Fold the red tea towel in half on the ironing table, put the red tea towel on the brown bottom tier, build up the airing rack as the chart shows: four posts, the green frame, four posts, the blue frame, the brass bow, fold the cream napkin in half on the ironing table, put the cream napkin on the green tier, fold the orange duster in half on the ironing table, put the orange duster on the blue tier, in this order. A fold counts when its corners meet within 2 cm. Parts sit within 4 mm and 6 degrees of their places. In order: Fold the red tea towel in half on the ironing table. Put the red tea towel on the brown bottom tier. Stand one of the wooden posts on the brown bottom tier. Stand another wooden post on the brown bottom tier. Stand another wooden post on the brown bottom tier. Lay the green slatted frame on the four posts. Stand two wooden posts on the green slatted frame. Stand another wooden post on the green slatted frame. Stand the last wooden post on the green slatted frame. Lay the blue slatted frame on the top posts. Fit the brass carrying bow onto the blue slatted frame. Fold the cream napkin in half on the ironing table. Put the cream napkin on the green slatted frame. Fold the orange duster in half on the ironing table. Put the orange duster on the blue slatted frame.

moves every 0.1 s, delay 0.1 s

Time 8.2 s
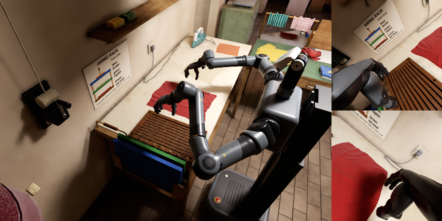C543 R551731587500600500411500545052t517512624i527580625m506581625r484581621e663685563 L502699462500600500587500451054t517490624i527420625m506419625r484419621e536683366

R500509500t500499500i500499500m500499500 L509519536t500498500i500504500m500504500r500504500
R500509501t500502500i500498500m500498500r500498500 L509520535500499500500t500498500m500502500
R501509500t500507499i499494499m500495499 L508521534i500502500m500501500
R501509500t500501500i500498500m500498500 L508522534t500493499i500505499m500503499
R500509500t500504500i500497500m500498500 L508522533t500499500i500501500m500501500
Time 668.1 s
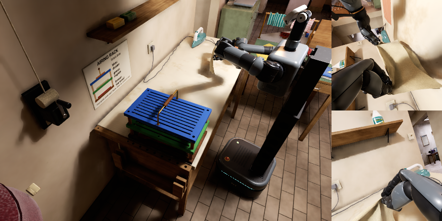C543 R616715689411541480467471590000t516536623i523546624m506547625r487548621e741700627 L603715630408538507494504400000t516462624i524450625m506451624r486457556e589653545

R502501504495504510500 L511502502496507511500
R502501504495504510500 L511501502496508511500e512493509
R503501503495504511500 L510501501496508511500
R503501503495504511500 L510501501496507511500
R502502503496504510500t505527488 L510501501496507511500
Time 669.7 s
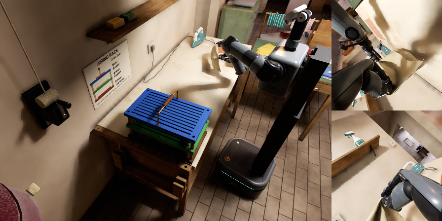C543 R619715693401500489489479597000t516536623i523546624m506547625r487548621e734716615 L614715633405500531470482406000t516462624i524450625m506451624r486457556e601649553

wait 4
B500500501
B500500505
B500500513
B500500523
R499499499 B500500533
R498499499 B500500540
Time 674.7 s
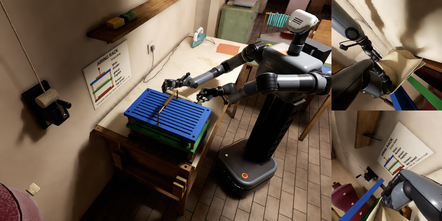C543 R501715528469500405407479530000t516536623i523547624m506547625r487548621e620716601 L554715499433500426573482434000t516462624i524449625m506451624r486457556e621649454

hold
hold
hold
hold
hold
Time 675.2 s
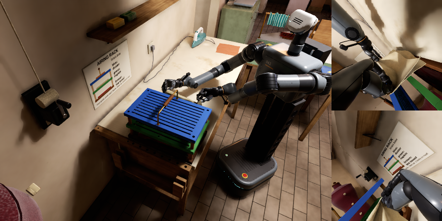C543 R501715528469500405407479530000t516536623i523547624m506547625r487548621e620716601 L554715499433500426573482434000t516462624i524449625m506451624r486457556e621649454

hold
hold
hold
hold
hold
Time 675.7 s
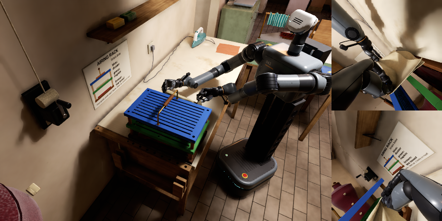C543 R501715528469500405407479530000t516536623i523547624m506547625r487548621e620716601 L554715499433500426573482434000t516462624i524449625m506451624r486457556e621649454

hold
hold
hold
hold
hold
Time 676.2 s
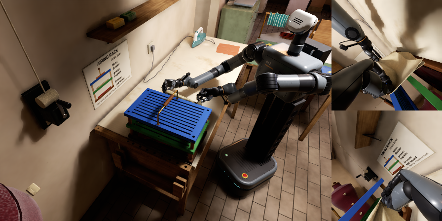C543 R501715528469500405407479530000t516536623i523547624m506547625r487548621e620716601 L554715499433500426573482434000t516462624i524449625m506451624r486457556e621649454

hold
hold
hold
hold
hold
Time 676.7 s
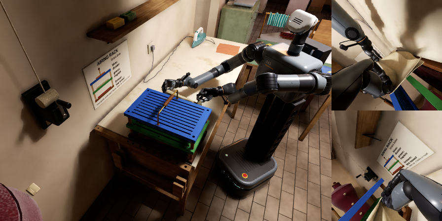C543 R501715528469500405407479530000t516536623i523547624m506547625r487548621e620716601 L554715499433500426573482434000t516462624i524449625m506451624r486457556e621649454

hold
hold
hold
hold
hold
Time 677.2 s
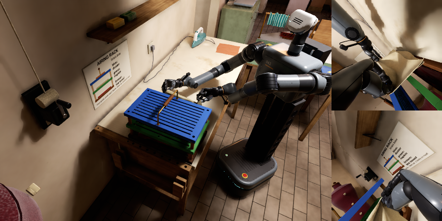C543 R501715528469500405407479530000t516536623i523547624m506547625r487548621e620716601 L554715499433500426573482434000t516462624i524449625m506451624r486457556e621649454

hold
hold
hold
hold
hold
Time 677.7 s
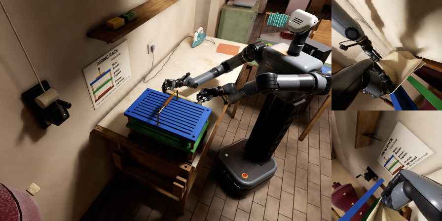C543 R501715528469500405407479530000t516536623i523547624m506547625r487548621e620716601 L554715499433500426573482434000t516462624i524449625m506451624r486457556e621649454

hold
hold
hold
hold
hold
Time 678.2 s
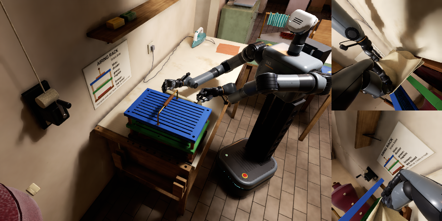C543 R501715528469500405407479530000t516536623i523547624m506547625r487548621e620716601 L554715499433500426573482434000t516462624i524449625m506451624r486457556e621649454

hold
hold
hold
hold
hold
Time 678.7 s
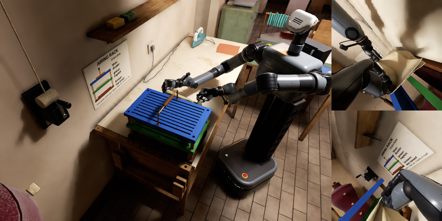C543 R501715528469500405407479530000t516536623i523547624m506547625r487548621e620716601 L554715499433500426573482434000t516462624i524449625m506451624r486457556e621649454

hold
hold
hold
hold
hold
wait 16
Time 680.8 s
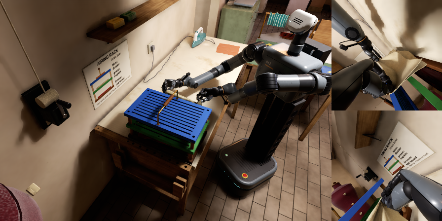C543 R501715528469500405407479530000t516536623i523547624m506547625r487548621e620716601 L554715499433500426573482434000t516462624i524449625m506451624r486457556e621649454

hold
hold
hold
hold
hold
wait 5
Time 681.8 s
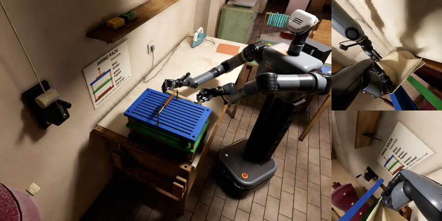C543 R501715528469500405407479530000t516536623i523547624m506547625r487548621e620716601 L554715499433500426573482434000t516462624i524449625m506451624r486457556e621649454

hold
hold
hold
hold
hold
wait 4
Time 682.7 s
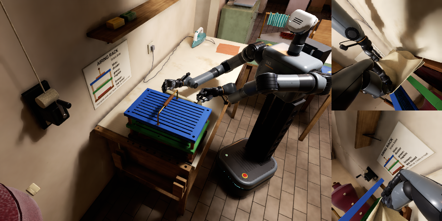C543 R501715528469500405407479530000t516536623i523547624m506547625r487548621e620716601 L554715499433500426573482434000t516462624i524449625m506451624r486457556e621649454

R499500497 L498500498
R497500494500500499500 L496500495501500501500
R494500491 L495500492502499502500
R492500489499501498500 L493501491502499502500e501507490
R493500488 L492501490502499502500e501511488
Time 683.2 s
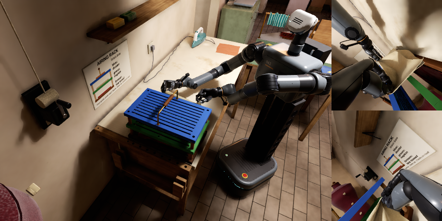C543 R499715525469500405407481531000t516536623i523547624m506547625r487548621e618719597 L552715496433500426574485434000t516462624i524449625m506451624r486457556e621651452

R493500488500501498500 L493501489502499503500e501509490
R493499488500501498500 L493501490502499503500e501508490
R494500489499501498500 L494502490502499502500e502511489
R493500489 L493502489502500502500e501510488
R493500488500500499500 L493502489502500503500e502510490
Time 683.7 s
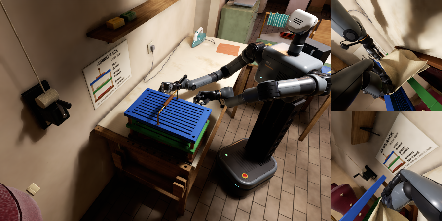C543 R495715518467500405407484532000t516536623i523547624m506547625r487548621e616722588 L548716491435500424575491435000t516462624i524449625m506451624r486457556e622656446

R494501487500500498500 L494502489502499502500e503508490
R494501488 L494502489501499501500e503509490
R494501489 L494503488e503509490
R494500487 L494504488e503507491
R494502488 L495505488
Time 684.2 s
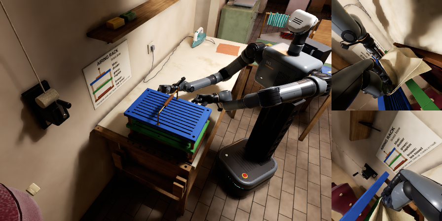C543 R491716512467500405406486532000t516536623i523547624m506547625r487548621e613723581 L544718484435500424576494436000t516462624i524449625m506451624r486457556e624661440

R495501489 L495505489
R495502491 L495505490
R496501492 L496504492e503508493
R497501494 L497503494e504509492
R498500495 L498502495e503508494
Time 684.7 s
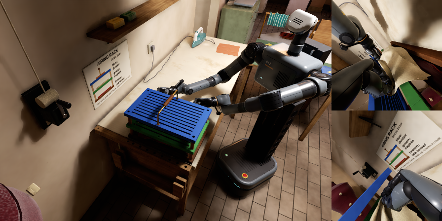C543 R489717507467500405406486532000t516536623i523547624m506547625r487548621e610722577 L541720480435500424576494435000t516462624i524449625m506451624r486457556e625663438

L500502497
R500501500
hold
hold
hold
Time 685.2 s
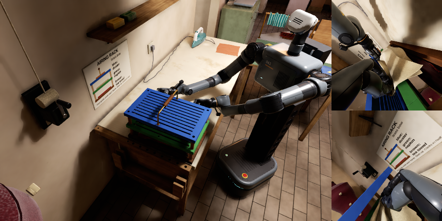C543 R488717506467500405406486532000t516536623i523547624m506547625r487548621e610722576 L541721479435500424576494435000t516462624i524449625m506451624r486457556e625665436

hold
hold
hold
hold
hold
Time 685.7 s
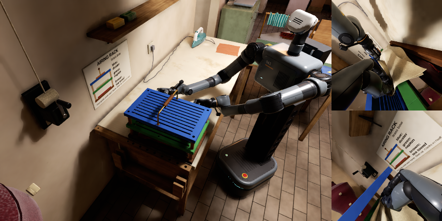C543 R488717506467500406406486532000t516536623i523547624m506547625r487548621e610722576 L541721479435500424576494435000t516462624i524449625m506450624r486457556e625665436

hold
hold
hold
hold
hold
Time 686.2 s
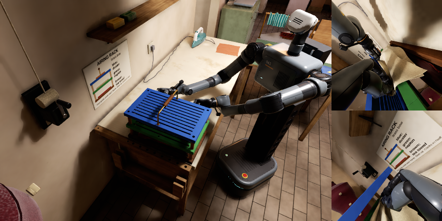C543 R488717506467500406406486532000t516536623i523547624m506547625r487548621e610722576 L541721479435500424576494435000t516462624i524449625m506451624r486457556e625665436

hold
hold
hold
hold
hold
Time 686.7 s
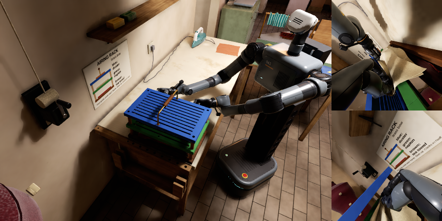C543 R488717506467500406406486532000t516536623i523547624m506547625r487548621e610722576 L541721479435500424576494435000t516462624i524449625m506451624r486457556e625665436

hold
hold
hold
hold
hold
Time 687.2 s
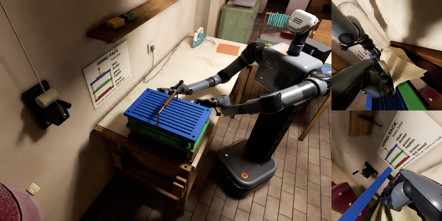C543 R488717506467500406406486532000t516536623i523547624m506547625r487548621e610722576 L541721479435500424576494435000t516462624i524449625m506451624r486457556e625665436

hold
hold
hold
hold
hold
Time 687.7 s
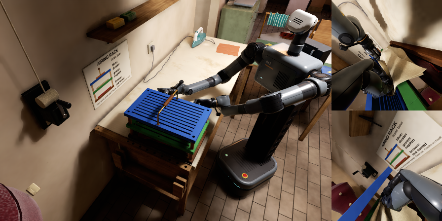C543 R488717506467500406406486532000t516536623i523547624m506547625r487548621e610722576 L541721479435500424576494435000t516462624i524449625m506451624r486457556e625665436

hold
hold
hold
hold
hold
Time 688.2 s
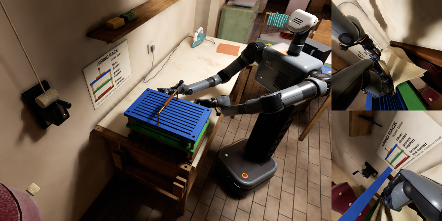C543 R488717506467500406406486532000t516536623i523547624m506547625r487548621e610722576 L541721479435500424576494435000t516462624i524449625m506451624r486457556e625665436

hold
hold
hold
hold
hold
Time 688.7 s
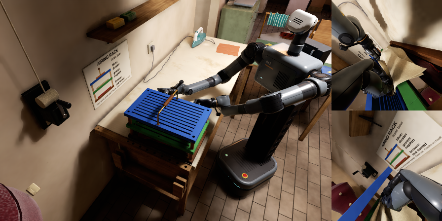C543 R488717506467500406406486532000t516536623i523547624m506547625r487548621e610722576 L541721479435500424576494435000t516462624i524449625m506451624r486457556e625665436

hold
hold
hold
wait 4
R499499498 L499500498
R498498496 L498501496
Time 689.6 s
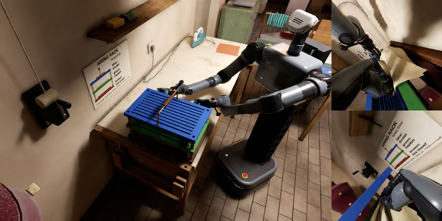C543 R488717506467500406406486532000t516536623i523547624m506547625r487548621e610722576 L541721479435500424576494435000t516462624i524449625m506451624r486457556e625665436

R498498495 L498502495
R498499495 L498501494
R497499495 L498500494
R497499495 L497500495
R498500495 L497500495
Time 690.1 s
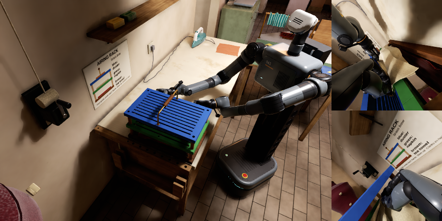C543 R487716503467500405406486532000t516536623i523547624m506547625r487548621e608722573 L539721476435500424576494435000t516462624i524449625m506451624r486457556e626665435

R498500495 L498500495
R497499495 L498500495
R497499495 L498500495
R498500495 L498500495
R498501495 L498500495
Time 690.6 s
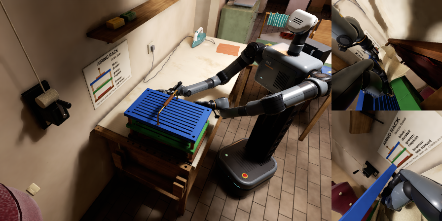C543 R485716501467500405406486532000t516536623i523547624m506547625r487548621e607722571 L538721474435500424576494435000t516462624i524449625m506451624r486457556e626665434

R497500495 L498499495
R497499495 L498499495
R498499495 L498500495
R498500496 L498500494
R497500496 L498500494
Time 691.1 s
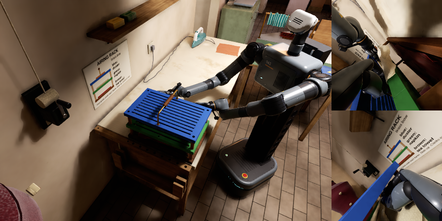C543 R484716498467500406406486532000t516536623i523547624m506547625r487548621e605721568 L537721471435500424576494435000t516462624i524449625m506451624r486457556e627665433

R497500495 L497500495
R498500495 L497500495
R498500495 L498500495
R497499495 L498500495
R497499495 L498500495
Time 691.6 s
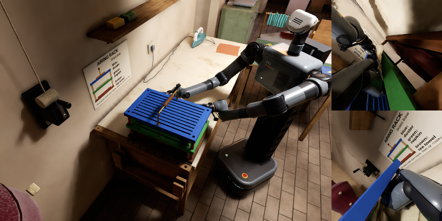C543 R482716495467500406406486532000t516536623i523547624m506547625r487548621e603720566 L535721468435500424576494435000t516462624i524449625m506451624r486457556e627664431

L499499496
R500500499
R500500500
L500500501
hold
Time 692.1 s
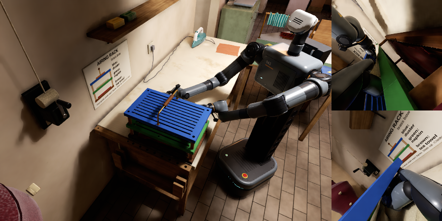C543 R482716494467500406406486532000t516536623i523547624m506547625r487548621e603720565 L535721467435500424576494435000t516462624i524449625m506451624r486457556e627664431

hold
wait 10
Rt504524491i499487494m500494496r500501500 Lt504474488i499514494m500510493r500501501
Rt503512496i500499498m500503498r499507500 L500500500t502487494i500500499m500500497r500502504
R500499499t502497500i501512501m500513500r499514500 L499500500t501504499i501490500m500489500r500501507
Rt501491501i501516501m500516500r499512500 L498500500t501510500i501487500m500486500r500502509
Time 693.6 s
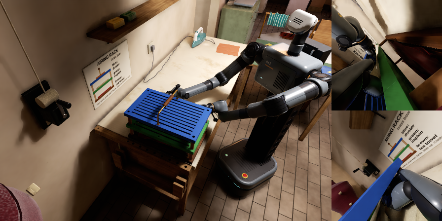C543 R482716494467500406406486532000t516538622i524551624m506552624r487554621e603720565 L534721467435500424576494435000t516460622i524446625m506447623r487458560e627664431

R500500499t501489502i501516501m500515501r499507499 L498500500t501514501i501484500m500486501
Ri501510500m500508500r499507500 Lt500509501i501492500m500492501r500501504
Rt500497500i500503499m500502500 L499499500i500498499m500498500
hold
Rt500501500i500499500r500501500 Lt500499500m500501500
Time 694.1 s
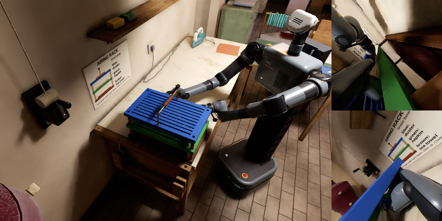C543 R482716494467500406406486532020t517528624i525565624m506565624r486565621e603720564 L533721467435500424576494435021t517472623i525435624m506435624r487460567e627665431

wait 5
R501499502 L501500502
R503497504 L503500504e499498502
R504497506 L504499507e497498505
R504499507 L504499508
R505499509 L505500509
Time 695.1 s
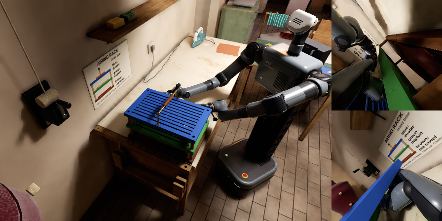C543 R483716495467500406406486532019t517529624i525565624m506565624r486565621e604721565 L534721468435500424576494435020t517471623i525435624m506435624r487460567e627664432

R505499510 L505500510
R505499511 L506500511
R506499512m500501500 L506499511
R506499513i500501500 L506497512
R506499513 L506496512
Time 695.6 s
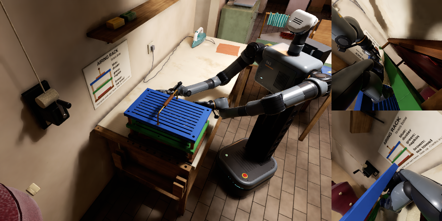C543 R486715500467500406406486532019t517529624i525565624m506564624r486565621e607722570 L537721474435500424576494435020t517471623i525435624m506435624r487460567e626665434

R507498512 L507495513
R507499513 L507494513
R507500513 L507495513e497498507
R508500514 L507497514e497498508
R508500515 L508497515
